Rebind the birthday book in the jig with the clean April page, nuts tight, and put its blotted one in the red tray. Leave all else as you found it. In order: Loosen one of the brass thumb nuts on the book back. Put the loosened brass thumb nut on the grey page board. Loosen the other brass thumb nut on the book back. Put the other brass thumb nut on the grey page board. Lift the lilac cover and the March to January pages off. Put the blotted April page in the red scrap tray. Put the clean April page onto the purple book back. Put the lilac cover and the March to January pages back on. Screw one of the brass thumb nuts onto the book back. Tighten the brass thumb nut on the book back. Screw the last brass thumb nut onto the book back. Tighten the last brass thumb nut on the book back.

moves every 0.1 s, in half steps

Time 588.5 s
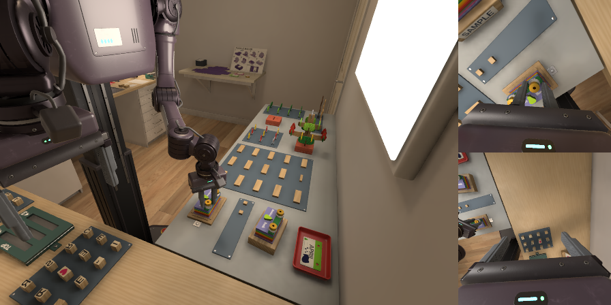C532 R447561309500600500449500414110e380456308 L487636386500600500409500459029e442569455

hold
hold
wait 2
L501500502500550500500
L501500502500600500500
L499500504499616498500
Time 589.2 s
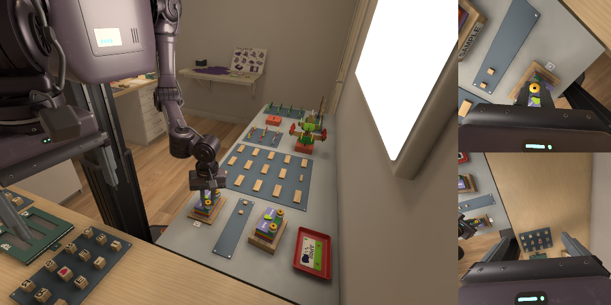C532 R447561309500600500449500414110e380456308 L487636386500600500400500495020e443570458

L499500504499618498500
L499500502500620500500
L499500502500618500500
L499500502500618500500
L499500502500618500500
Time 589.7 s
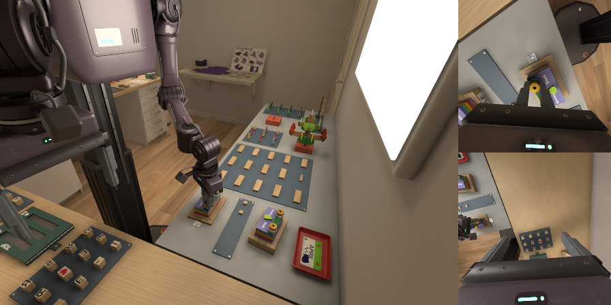C532 R447561309500600500449500414110e380456308 L487636386500600500453500588020e445571465

L501500502500616500500
L501500502500616500500
L501500504500618500500
L501500504500618500500
L501500502500616500500
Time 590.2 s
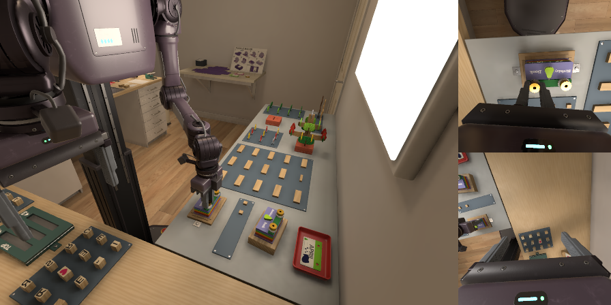C532 R447561309500600500449500414110e380456308 L487636386500600500559500581020e447571467

L499500502500616500500
L499500502500616500500
L501500502500616500500e529498487
L501500502500616500500
L501500502500616500500
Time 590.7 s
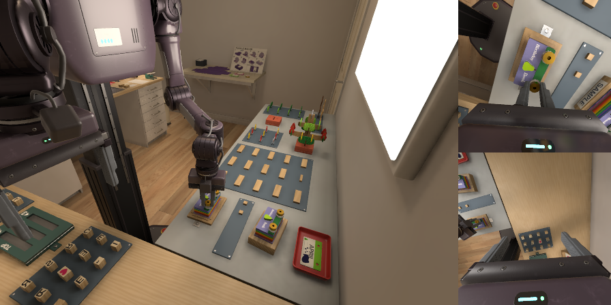C532 R447561309500600500449500414110e380456308 L487636386500600500598500482020e452570465

L499500502500616500500
L499500502499618498500
L499500502499618498500
L501500502500616500500
L501500504500616500500e539490492
